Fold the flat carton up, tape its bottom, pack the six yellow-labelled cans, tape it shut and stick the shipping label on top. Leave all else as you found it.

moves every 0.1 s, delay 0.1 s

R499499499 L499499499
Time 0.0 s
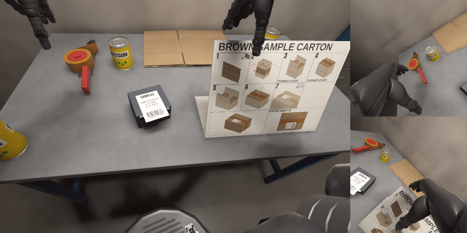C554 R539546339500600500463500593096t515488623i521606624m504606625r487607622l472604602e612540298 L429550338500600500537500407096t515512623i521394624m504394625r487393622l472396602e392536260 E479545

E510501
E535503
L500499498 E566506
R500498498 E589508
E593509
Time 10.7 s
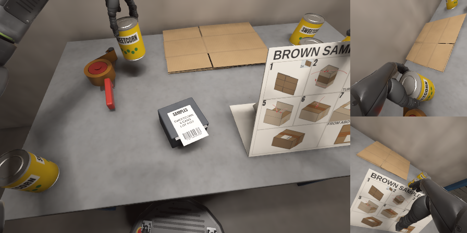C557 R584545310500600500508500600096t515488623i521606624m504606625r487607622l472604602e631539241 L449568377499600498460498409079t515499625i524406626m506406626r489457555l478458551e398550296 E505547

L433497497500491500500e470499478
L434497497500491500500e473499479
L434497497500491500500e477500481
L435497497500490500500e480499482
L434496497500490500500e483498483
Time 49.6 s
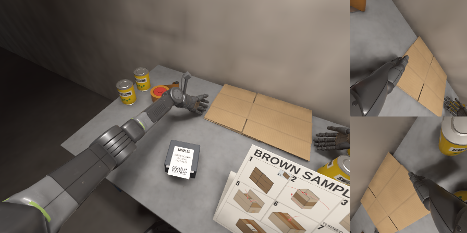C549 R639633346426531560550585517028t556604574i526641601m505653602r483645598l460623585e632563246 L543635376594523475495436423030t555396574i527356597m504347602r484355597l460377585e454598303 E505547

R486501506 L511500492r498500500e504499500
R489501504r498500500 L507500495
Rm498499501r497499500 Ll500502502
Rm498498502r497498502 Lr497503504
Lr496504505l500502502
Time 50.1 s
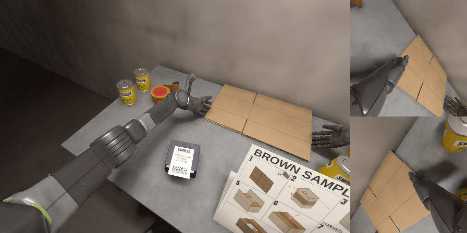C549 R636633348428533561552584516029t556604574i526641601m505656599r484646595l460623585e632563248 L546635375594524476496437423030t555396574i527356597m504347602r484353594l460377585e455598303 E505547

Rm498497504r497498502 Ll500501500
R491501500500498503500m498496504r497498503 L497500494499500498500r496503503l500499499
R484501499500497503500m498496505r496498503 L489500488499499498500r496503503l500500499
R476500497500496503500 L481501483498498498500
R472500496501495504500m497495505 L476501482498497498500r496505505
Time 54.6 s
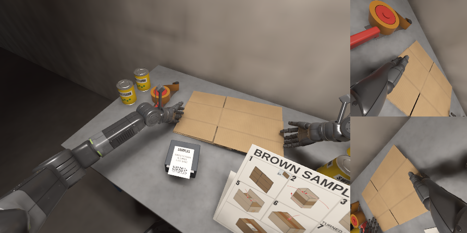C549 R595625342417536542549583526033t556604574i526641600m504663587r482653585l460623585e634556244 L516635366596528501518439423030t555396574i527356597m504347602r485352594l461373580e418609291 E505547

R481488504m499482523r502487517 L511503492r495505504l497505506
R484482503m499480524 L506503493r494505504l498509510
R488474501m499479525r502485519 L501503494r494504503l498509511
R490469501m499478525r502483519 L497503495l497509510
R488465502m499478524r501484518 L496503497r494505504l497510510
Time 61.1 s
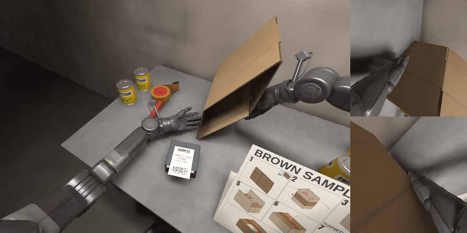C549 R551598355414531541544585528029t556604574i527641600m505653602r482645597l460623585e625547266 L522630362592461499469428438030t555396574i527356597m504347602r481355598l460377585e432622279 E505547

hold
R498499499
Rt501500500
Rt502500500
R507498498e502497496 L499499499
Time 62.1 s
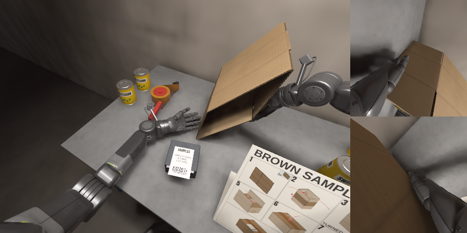C549 R559599354414531541544585528028t555604574i526641601m505653602r482645597l460623585e628549261 L520630363588453500462430439030t555396574i527356597m504347602r482355597l460377585e435624277 E505547

R527496496
R528496495t500501500
R528496495
R528497495
R528499495t499500500
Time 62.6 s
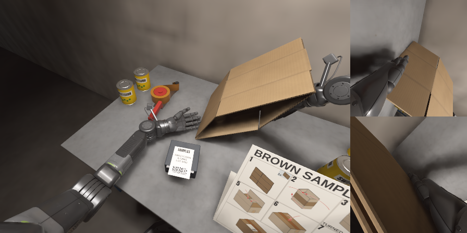C549 R573598353414531541544585528028t555604574i526641601m505653602r482645597l460623585e631550253 L520630363588453500462430439030t555396574i527356597m504347602r482355597l460377585e435624277 E505547

R529499496t501500500
R528500495e504500488
R528502495
R528503496
R529504496
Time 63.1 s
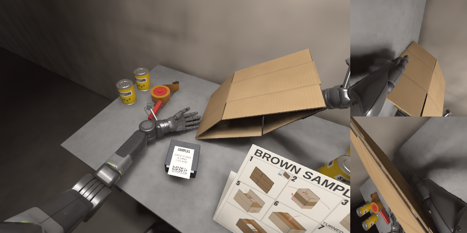C549 R588599351414531541544585528028t556604574i526641601m505653602r482645597l460623585e633551247 L520630363588453500462430439030t555396574i527356597m504347602r482355597l460377585e435623277 E505547

R528503496
R527503496
R526504496
R525505496
R524506496t499500500
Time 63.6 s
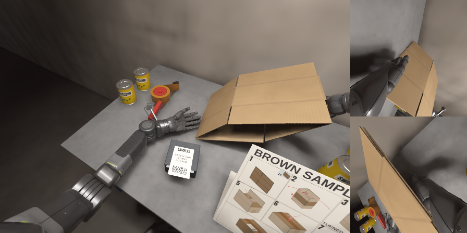C549 R601602349414531541544585528028t556604574i526641601m505653602r482645597l460623585e633553244 L520630363588453500462430439030t555396574i527356597m504347602r482355597l460377585e435623277 E505547

R523506497
R521508497
R520509497
R518509497t499500500
R517509497
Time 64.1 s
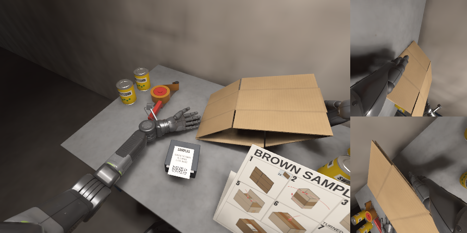C549 R612606348414531541544585528028t554604574i526641601m505653602r482645597l460623585e633555243 L520630363588453500462430439030t555396574i527356597m504347602r482355597l460377585e435623277 E505547

R515509497t501500500
R515509497
R513508498
R512508497e499499503
R510508497
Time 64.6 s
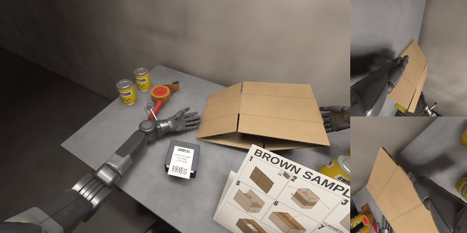C549 R619611347414531541544585528028t555604574i526641601m505653602r482645597l460623585e633556244 L520630363588453500462430439030t555396574i527356597m504347602r482355597l460377585e434624277 E505547

R510507497
R510508497
R511507497i501503496
R512506496i501503495
R511504496i501503495
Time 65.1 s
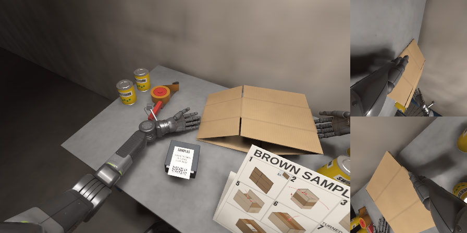C549 R625616346414531541544585528028t555604574i526641600m505653602r482645597l460623585e633557246 L520630363588453500462430439030t555396574i527356597m504347602r482355597l460377585e435624277 E505547

R511504495i501503495
R512503495i500503495
R509502496
Ri500503497m500500501
Ri500502498
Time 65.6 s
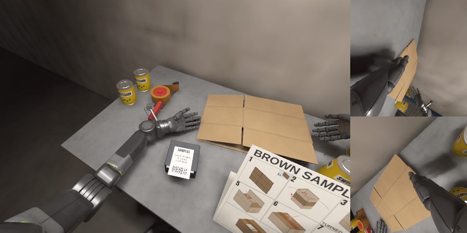C549 R631618345414531541544585528029t555604574i526643598m505654601r482645597l460623585e632559247 L520630363588453500462430439030t555396574i527356597m504347602r482355597l460377585e435624277 E505547

Ri500502497
hold
R499500499500500499500m500501499 L501499500501500502500
R500504500499501495500i500501498 L506499502503500509500
R499508500497502491500i500501498m500501498 L510499504505500515500
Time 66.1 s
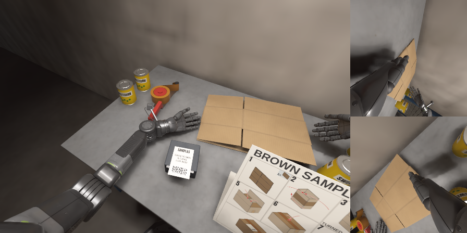C549 R631618345415532541545585528029t555604574i526642598m505654601r482645597l460623585e633559247 L520631363589454500464430439030t555396574i527356597m504347602r482355597l460377585e435623277 E505547

R499510501497502489500 L512499506506500519500e484483523
R498510500497502489500i501502497 L513500506506500520500
R499510500497503489500m500501498 L513499506506500520500
R499510501497503489500m500501498 L513499504506500519500
R498512501497502489500m500502497 L514500504506500519500
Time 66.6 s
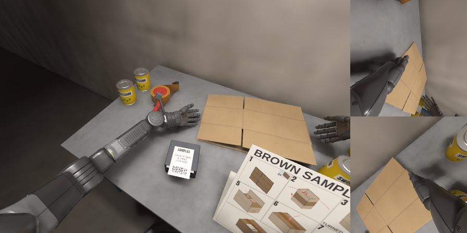C549 R631625345425550542562575521027t555604574i527641600m505651605r482645597l460623585e633557246 L528632366599488497489428432030t555396574i527356597m504347602r483356598l461378586e428613290 E505547

R497512501497502491500 L514501503506500520500
R496514500498501495500m500503496 L516502500506500519500
R495514500 L516503496505500517500
R493513500500500499500e498500506 L517503494504500514500
R491509502 L515502495503499510500
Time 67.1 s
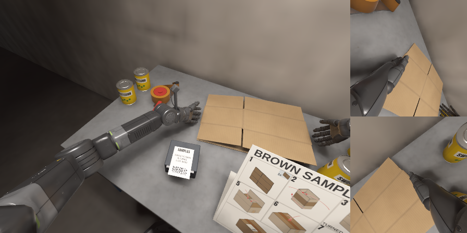C549 R630632346430557542568571518027t555604574i527641600m505651606r482645597l460623585e632557248 L535634366599516497508434426030t555396574i527356597m504347602r483355598l460377585e430606297 E505547

R488505503 L514501495502500506500r499500499
R486502503 L512501495
R486494503499500498500 L509500496r499500500
R487488503499500497500m500502497 L506500496
R486484504499499496500i500501498m500501498 L504500497r498503504
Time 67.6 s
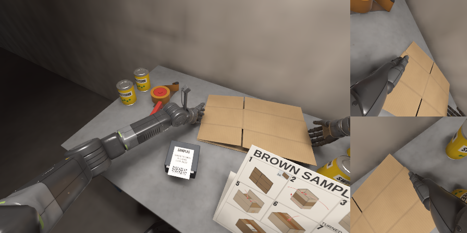C549 R625634347432560542570569517029t555604574i527643598m504653603r482645597l460623585e632557250 L541636365597524498514437424030t555396574i527356597m504347602r484352593l460377585e435606298 E505547

R486482504499499496500m500501498
R484480505499499496500m500501498
R483479505498499496500i500500498m500500498 Lr497505506
R481478505498499495500i500500498m500500498 Ll500501501
R479477506498499495500i500499499m500497502 L502500497r496506507
